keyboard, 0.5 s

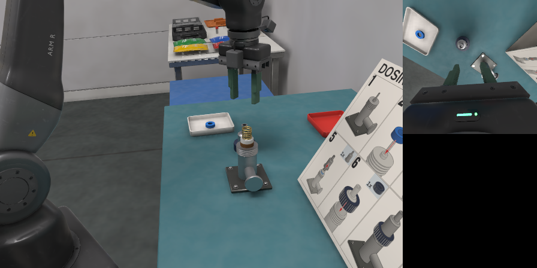R 80 295 767, 0 100 0, 74 0 -67, 50. Camera 461, -3 45 89, 100 7 0

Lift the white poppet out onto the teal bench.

> a6 s89 x8
